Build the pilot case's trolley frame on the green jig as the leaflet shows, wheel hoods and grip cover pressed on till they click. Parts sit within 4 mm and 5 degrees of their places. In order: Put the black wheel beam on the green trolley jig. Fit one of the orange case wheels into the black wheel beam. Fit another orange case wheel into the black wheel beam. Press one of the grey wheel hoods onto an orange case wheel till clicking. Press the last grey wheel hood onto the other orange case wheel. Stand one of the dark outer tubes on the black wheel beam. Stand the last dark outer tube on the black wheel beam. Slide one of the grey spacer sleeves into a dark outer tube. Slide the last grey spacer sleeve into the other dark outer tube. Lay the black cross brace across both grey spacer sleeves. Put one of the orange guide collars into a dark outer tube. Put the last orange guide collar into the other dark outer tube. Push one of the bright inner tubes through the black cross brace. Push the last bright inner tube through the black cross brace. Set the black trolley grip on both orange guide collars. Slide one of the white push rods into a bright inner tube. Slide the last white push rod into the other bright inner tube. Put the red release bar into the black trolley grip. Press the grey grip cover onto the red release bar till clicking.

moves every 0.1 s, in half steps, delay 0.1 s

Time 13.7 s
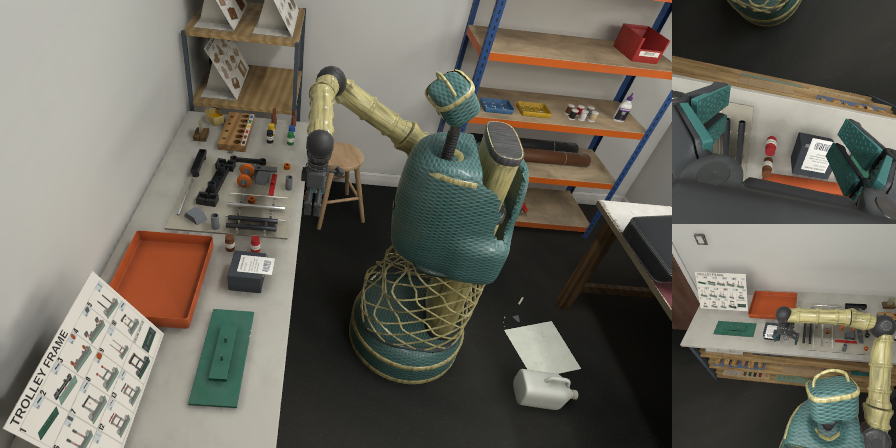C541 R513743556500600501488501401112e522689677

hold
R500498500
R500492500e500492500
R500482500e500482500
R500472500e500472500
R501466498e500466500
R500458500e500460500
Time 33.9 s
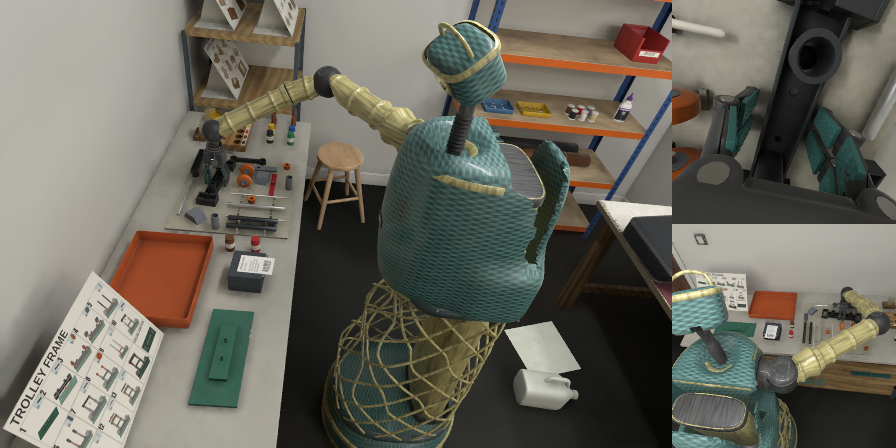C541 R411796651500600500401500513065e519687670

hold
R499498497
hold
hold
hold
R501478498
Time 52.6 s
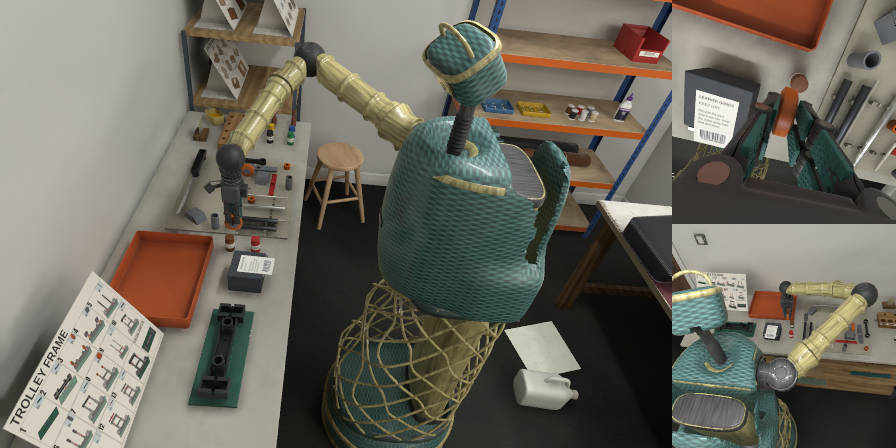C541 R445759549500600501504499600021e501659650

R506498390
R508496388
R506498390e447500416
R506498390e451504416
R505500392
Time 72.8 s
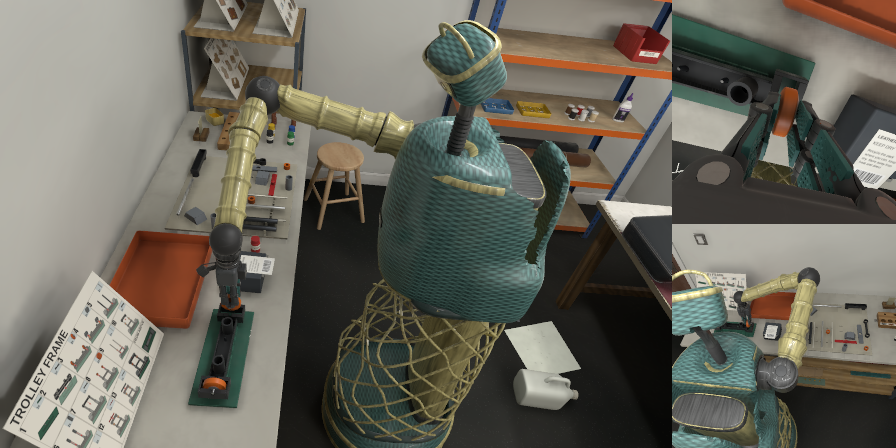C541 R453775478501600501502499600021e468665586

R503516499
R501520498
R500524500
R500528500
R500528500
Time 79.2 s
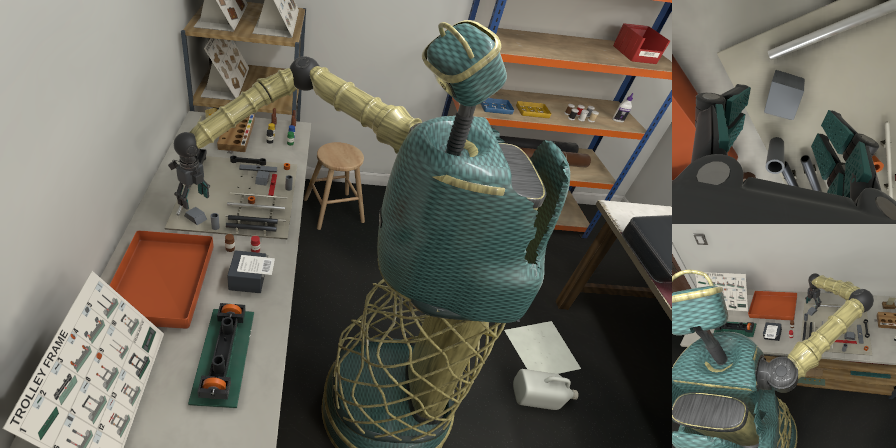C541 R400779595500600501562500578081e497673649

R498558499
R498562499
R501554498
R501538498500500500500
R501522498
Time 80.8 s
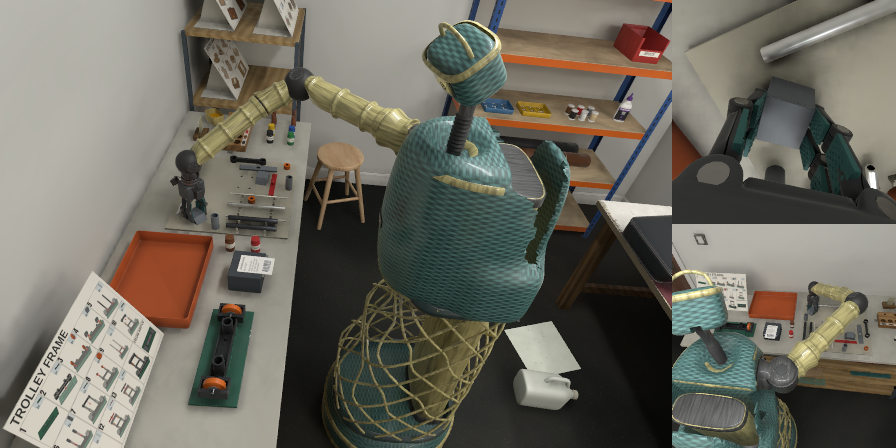C541 R400795595500600501562499578048e494680647

R503426492
R506412480
R512414455500496500500
R519428429500492500500e498466492
R526448412501490498500
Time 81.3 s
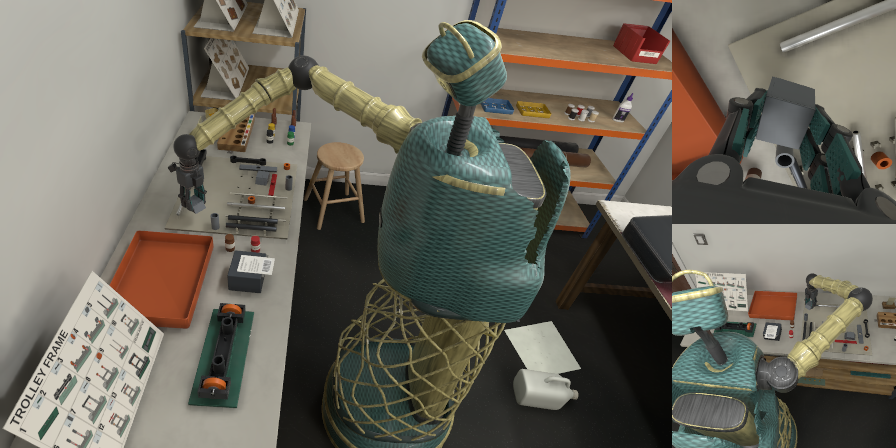C541 R403774586499600501560500580048e496669648

R528464401501490498500
R528476397498490499500
R529484395498490499500
R531492396500490500500
R530498394500488500500
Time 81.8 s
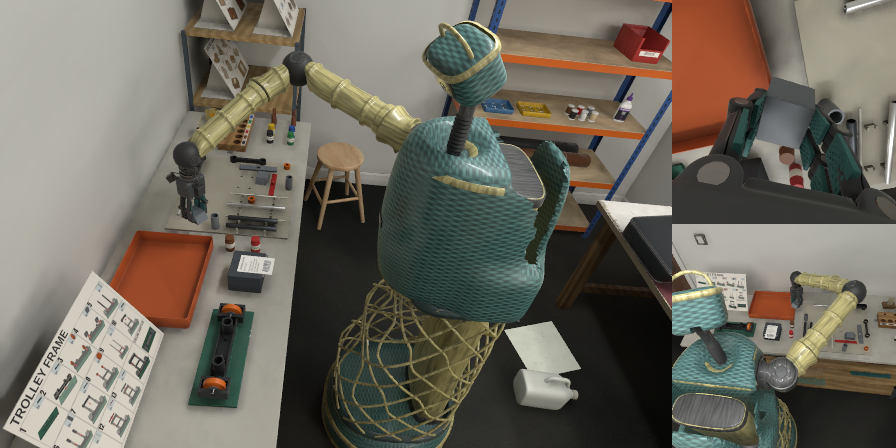C541 R411768559500600501552499585048e489663638

R530500394498488499500e468498451
R532500395498490499500e469502452
R531498396500490500500
R529498395500490500500
R529498395500488500500
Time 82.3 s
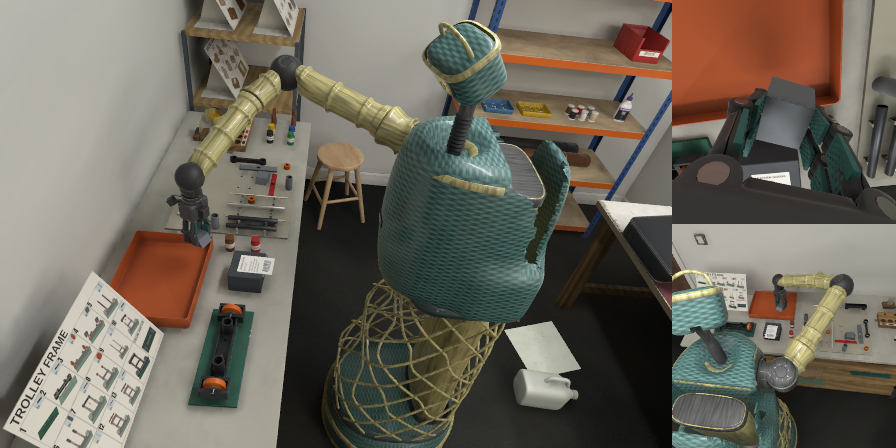C541 R418768533500600501544499590048e482663626

R529498395498488499500
R529498395497490501500
R529498395499490502500
R531498396500490500500e474504429
R532498395500490500500e475510427
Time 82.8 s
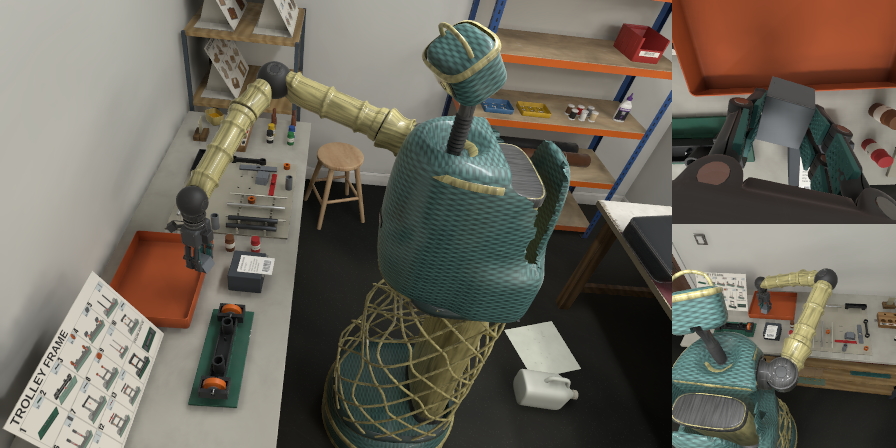C541 R427768502500600501534499594048e473662603

R531500396498488499500e478508424
R531500396498488499500e480506420
R529500395500490500500
R529500395499490502500
R529498395499490502500
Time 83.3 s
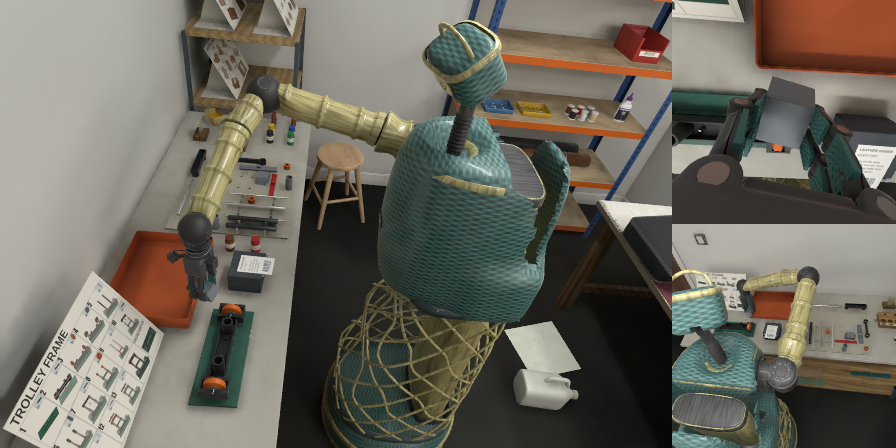C541 R435768473500600501524499597048e467664580

R531498396499490502500
R531498396500488500500
R531500396500488500500
R529500395499490502500
R531502396497490501500
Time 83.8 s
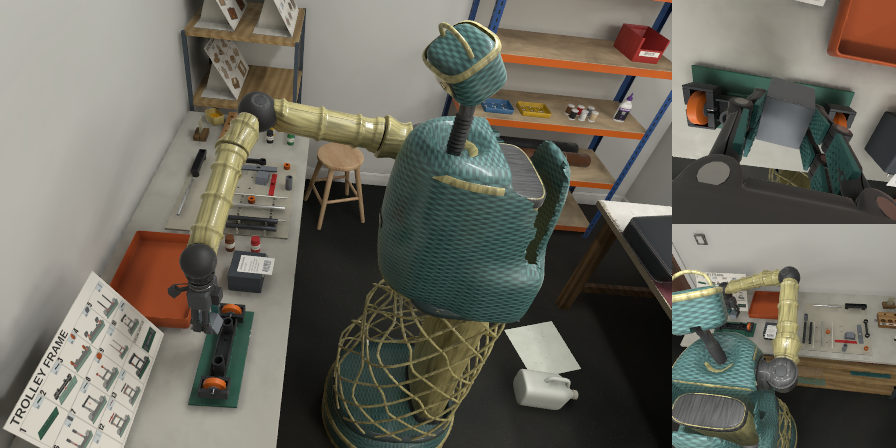C541 R443768445500600501514499599048e466666555

R531504396497490501500
R530508398499490502500
R528516404500490500500
R525524416500490500500
R514528445
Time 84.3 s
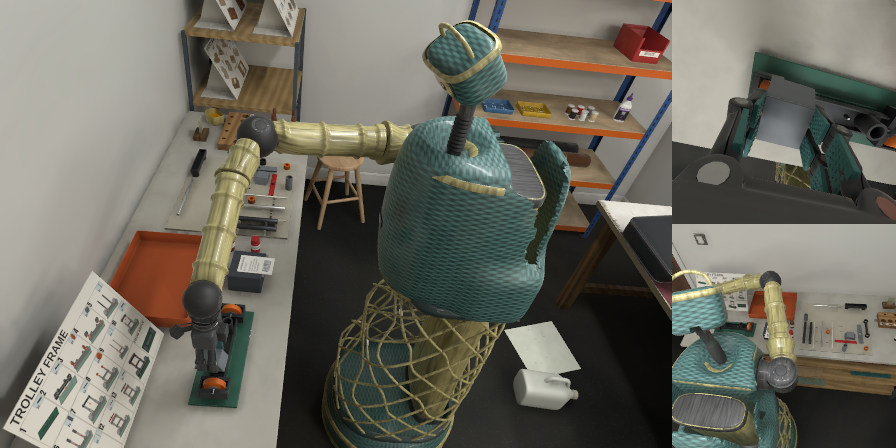C541 R451771419501600501504499600048e469673531

R506528473499498502500
R502518494
R503506499
hold
R501498498
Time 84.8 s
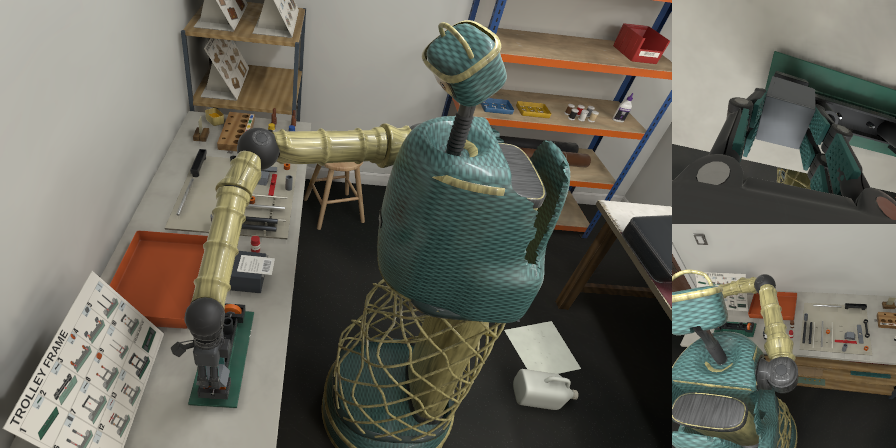C541 R452775415500600501503499600048e470676527

R499500502
R499506502
R502512501500498500500
R502514501
R502514501
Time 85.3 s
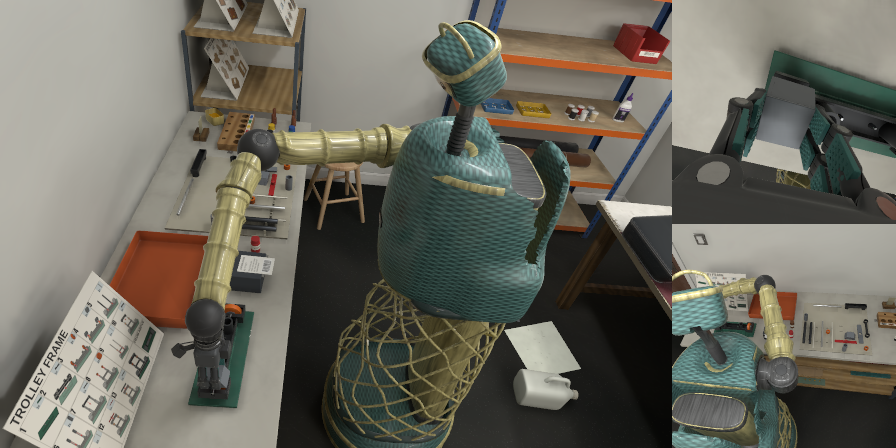C541 R452778415500600501503499600048e470677527

R500512500
R500514500
R500518500
R500522500
R500520500
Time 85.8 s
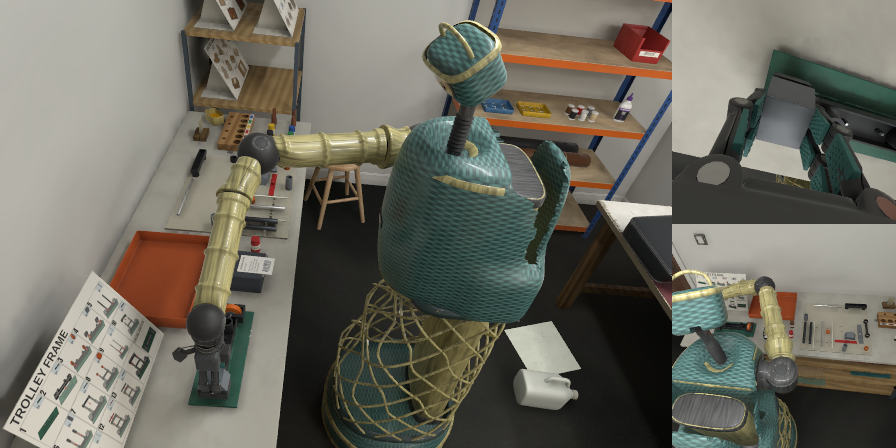C541 R452781415500600501503499600048e470679526

R500514500
hold
hold
hold
R500506500
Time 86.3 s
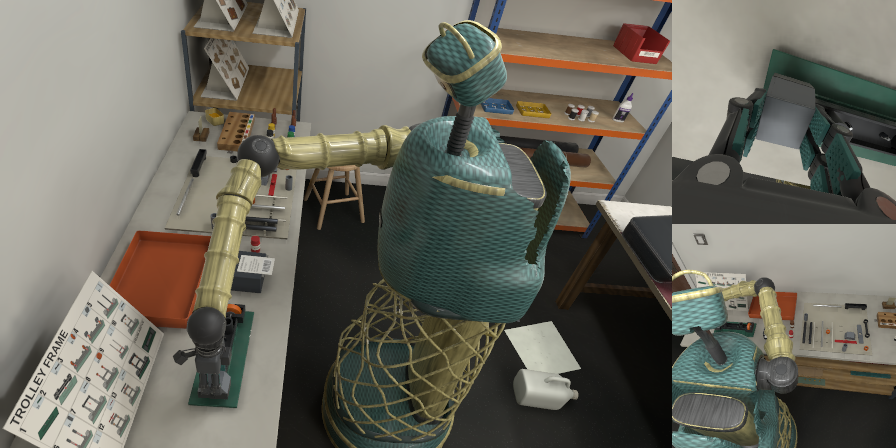C541 R452784415500600501503499600048e470681526

R500510500
R500512500
R500516500
R500520500
R501520503
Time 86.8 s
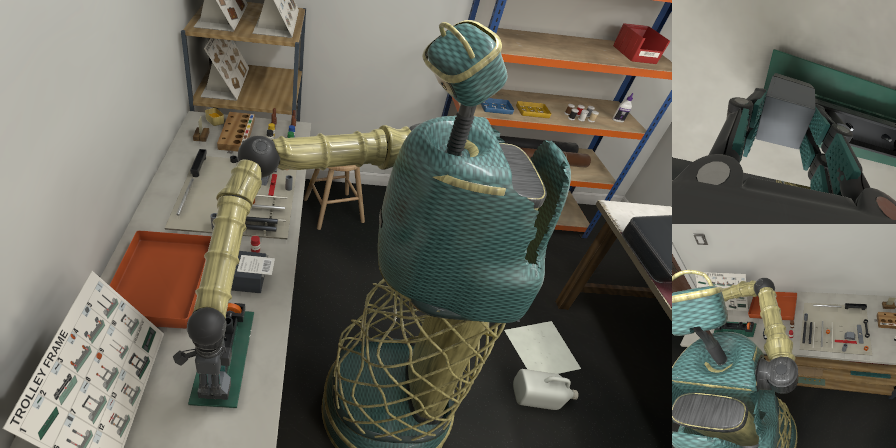C541 R452784415500600501503499600048e470681526

R502522501
hold
hold
R502512501497500501500
R501504503497500501519
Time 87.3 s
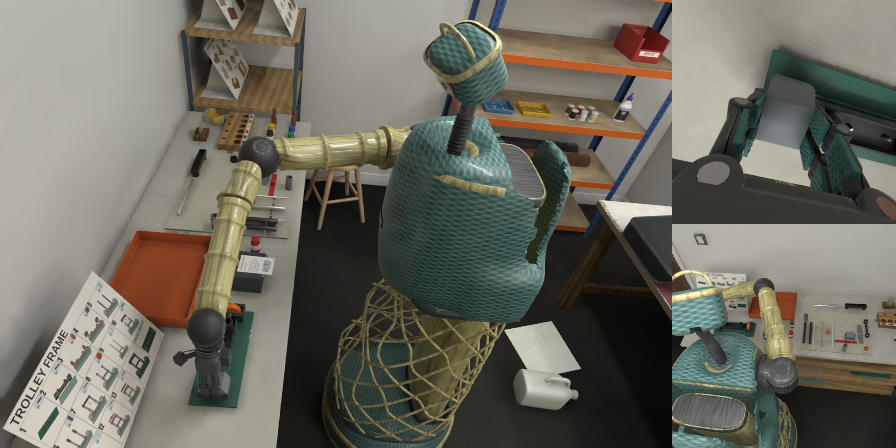C541 R452784415500600501502499600048e470681525

R502502501
hold
hold
R501496503500500500506
R501486503
